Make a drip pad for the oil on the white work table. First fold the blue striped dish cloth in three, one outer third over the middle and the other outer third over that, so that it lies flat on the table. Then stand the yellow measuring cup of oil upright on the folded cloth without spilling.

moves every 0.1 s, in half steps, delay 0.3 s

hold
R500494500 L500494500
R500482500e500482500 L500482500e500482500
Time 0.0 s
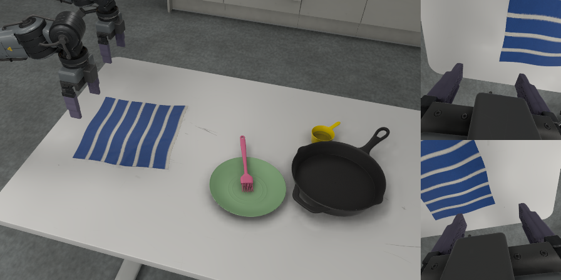C545 R421678465500600500473500404094e332641468 L423695551500600500473500404094e340646586

R500470500e500466500 L500470500e500466500
R502468500e500464500 L502468500e500464500
R500480500e500478500 L500480500e500478500
hold
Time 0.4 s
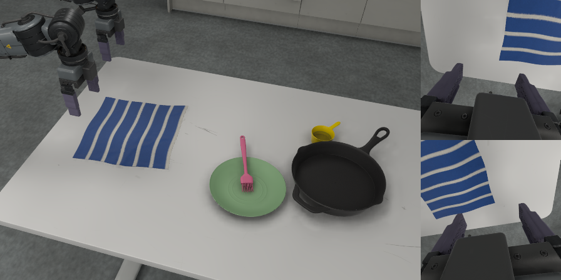C545 R421674465500600500473500404094e332637468 L423691551500600500473500404094e340643586

hold
hold
hold
R500500500
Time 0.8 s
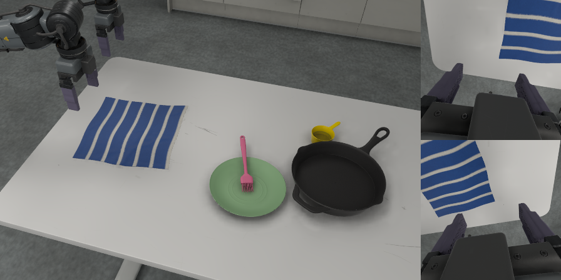C545 R421672465500600500473500404094e332634468 L423688551500600500473500404094e340640586

B505500501
B516500503
B528499506
B539499509
B548499510
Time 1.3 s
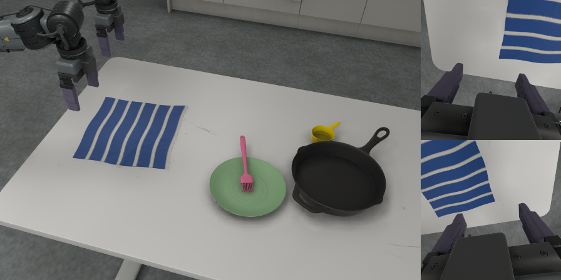C545 R425672464500600500474500404094e335635467 L427688551500600500474500404094e343640586

B555498512
B560498513
B563499514
B564499513
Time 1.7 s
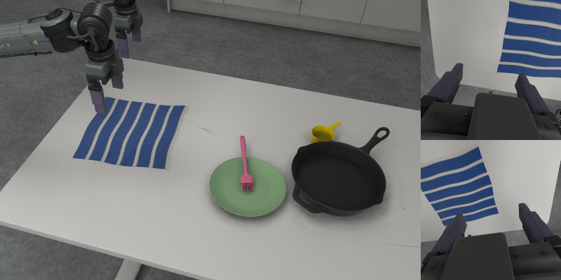C545 R445672462500600500476500403094e357634462 L444688548500600500476500403094e360640581

B562499513
B558499513
B552499511
B543498509
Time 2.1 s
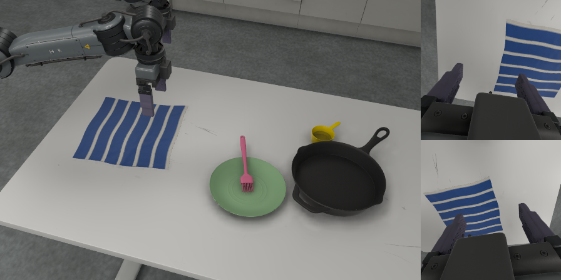C545 R475672460500600500480500402094e386634457 L471688546500600500480500402094e385640575

B533499507
B522499505
B510500502
hold
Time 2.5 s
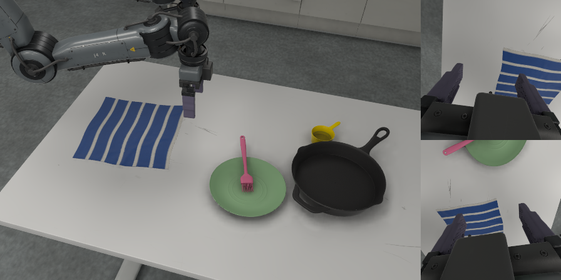C545 R496671459500600500483500401094e407634453 L490688545500600500483500401094e403640572

hold
hold
hold
hold
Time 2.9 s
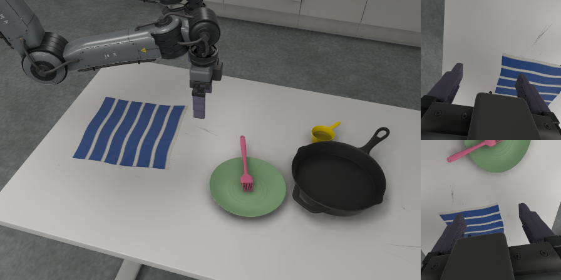C545 R498672459500600500484500401094e410634453 L491688545500600500484500401094e405640571

hold
R490514503500492500484 L496508494500508500484
R479532508500480500467 L493518485500520500467
R465556513500460500500 L486534473500538500500
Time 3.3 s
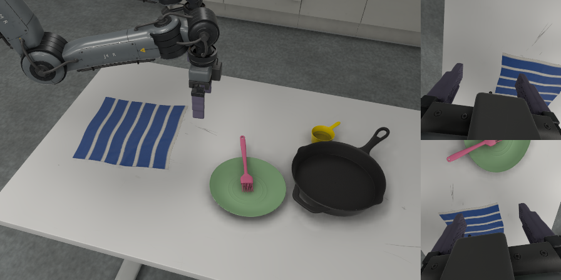C545 R499672459500600500484500401094e410634453 L491688545500600500484500401094e405640571

R456572519500444500460 L485548465500556500460
R450580518500436500460 L483556461500564500469
R452582518500436500460 L481560458500564500467
R456584519500436500471 L481562458500564500500
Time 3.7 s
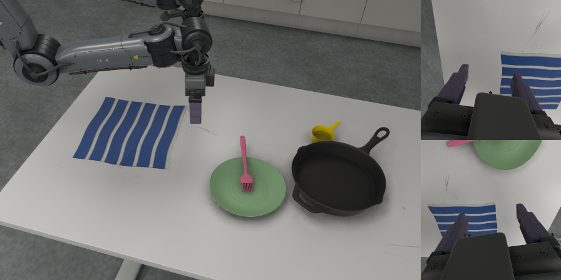C545 R492683462500600500512500401072e402637454 L489695540500600500457500410061e404640570

R459586517500436500482 L485564461500564500492
R461586517502436500500 L487564465498564500500
R465586515502436500500 L486564469498564500500
R471584512500436500500 L490556477500564500500
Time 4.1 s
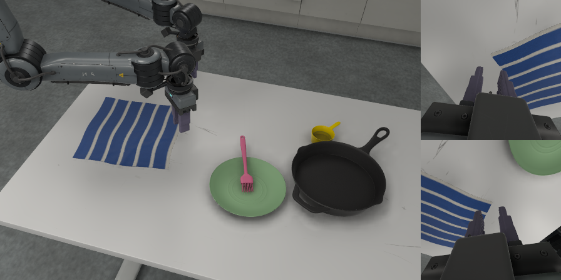C545 R482702466500600499558500419025e394639451 L486709531500600501419500441025e406640570

R477574508500434498500 L493548483500564500500
R486554505502436498500 L497534490498564500500
R492534503500440500500 L496520494498560500500
R498516502500464500500 L500510498500538500500
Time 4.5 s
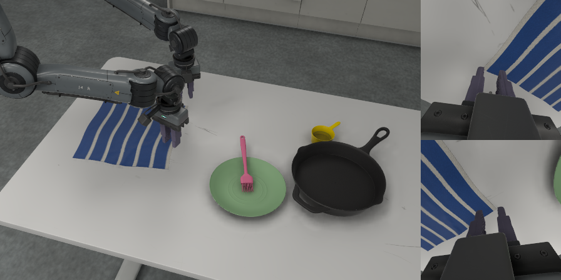C545 R475720468500600500590500457025e394638443 L483722525500600501401500487025e413639572

R502504500502488500500
hold
hold
hold
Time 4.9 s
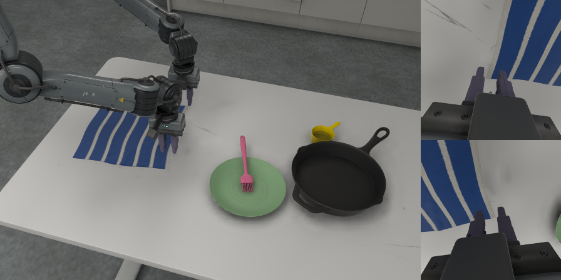C545 R474725468500600500599500484025e397637439 L483725524500600500401500516025e417638574

hold
R490516497498496500500 L491516507500504500500
R480534494500490500500 L485534515500508500500
R480546494500488500500 L483546515500508500500
R488546495500488500500 L491546509500508500500
